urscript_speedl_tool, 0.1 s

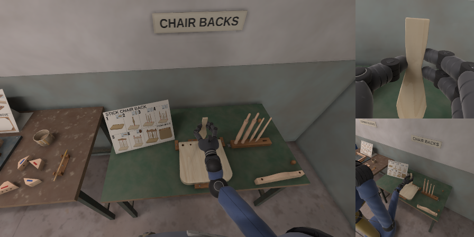R 156 757 601, -7 5 100, 100 0 7, 19, tips 0 -20 176, 15 20 178, -15 21 178. Base. Camera 998, 0 75 66, 100 0 0

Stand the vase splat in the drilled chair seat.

speedl(in_tool([-0.024, 0.000, 0.002, 0.00, 0.00, 0.00]), a=5)
rq_move(248)
set_thumb([0.000, 0.000, 0.000])
set_index([0.000, 0.000, 0.000])
set_middle([0.000, 0.000, 0.000])
set_base([0.000, 0.000, 0.00])
